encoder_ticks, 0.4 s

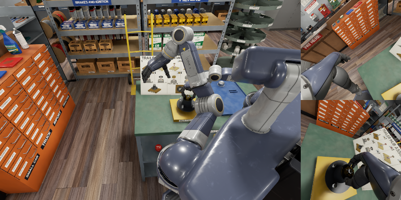R joints 73 95 -91 114 83 -52 18, 461 -231 141, 0 -1 -100, 90 45 0, 39, tips 15 19 124, 24 73 125, 6 74 126, -10 41 66, -22 40 59. L joints -63 97 39 65 -99 -114 43, 484 6 375, 2 -10 -99, -56 -82 8, 96, tips 15 12 123, 21 -106 124, 4 -106 125, -13 -107 122, -28 -104 102. Torso joints 580. Base. Camera -29 370 813, 61 -39 -69, -55 -84 -2
2878,3125,1015,3340,2990,1458,2252,39,15,19,124,24,73,125,6,74,126,-10,41,66,-22,40,59,1335,3149,2491,2785,926,748,2541,96,15,12,123,21,-106,124,4,-106,125,-13,-107,122,-28,-104,102,580,0,0,2048

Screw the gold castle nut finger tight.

2830,3042,1078,3152,3310,1303,1591,40,15,19,124,24,74,125,6,74,126,-10,41,65,-22,40,59,1336,3152,2491,2781,925,747,2541,96,15,12,123,21,-106,124,4,-106,125,-13,-107,122,-28,-104,102,578,0,0,2048
